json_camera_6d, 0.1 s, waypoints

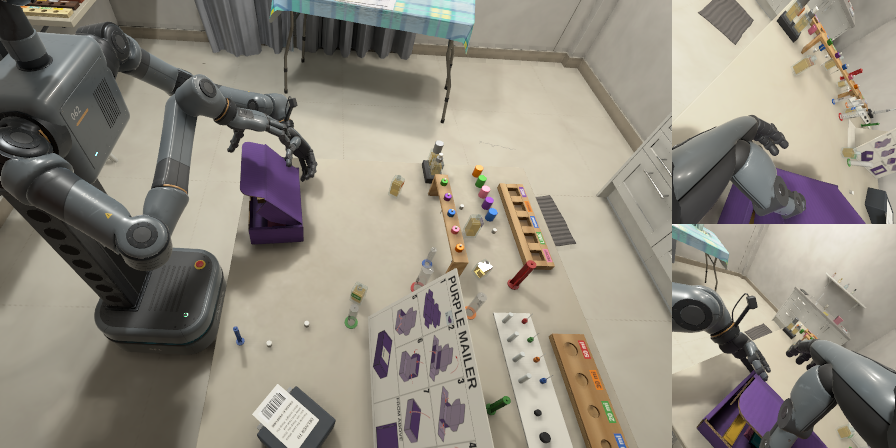R -208 -216 1045, 3 58 82, 96 -25 15, 96, tips 17 -29 114, 30 119 116, 6 120 116, -19 120 113. L -111 -169 1181, -1 89 -45, -69 -33 -64, 66, tips 17 -5 123, 27 -88 125, 6 -88 124, -16 -88 121. Base. Camera 941, 6 -60 -80
{"right": {"position": [-0.208, -0.216, 1.045], "rotation": [-0.288, -0.777, 0.560, 0.957, -0.249, 0.146], "gripper": 0.096, "thumb": [0.017, -0.029, 0.114], "index": [0.030, 0.119, 0.116], "middle": [0.006, 0.120, 0.116], "ring": [-0.019, 0.120, 0.113]}, "left": {"position": [-0.111, -0.169, 1.181], "rotation": [0.722, -0.301, -0.623, -0.691, -0.330, -0.643], "gripper": 0.066, "thumb": [0.017, -0.005, 0.123], "index": [0.027, -0.088, 0.125], "middle": [0.006, -0.088, 0.124], "ring": [-0.016, -0.088, 0.121]}, "base": [0.000, 0.000, 0.000]}

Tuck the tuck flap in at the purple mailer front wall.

{"right": {"position": [-0.213, -0.203, 1.060], "rotation": [-0.291, -0.776, 0.560, 0.957, -0.245, 0.158], "gripper": 0.095, "thumb": [0.017, -0.031, 0.111], "index": [0.031, 0.124, 0.112], "middle": [0.006, 0.125, 0.113], "ring": [-0.020, 0.125, 0.109]}, "left": {"position": [-0.113, -0.170, 1.180], "rotation": [0.737, -0.308, -0.601, -0.675, -0.332, -0.659], "gripper": 0.068, "thumb": [0.017, -0.005, 0.123], "index": [0.028, -0.088, 0.125], "middle": [0.006, -0.088, 0.124], "ring": [-0.016, -0.088, 0.121]}, "base": [0.000, 0.000, 0.000]}
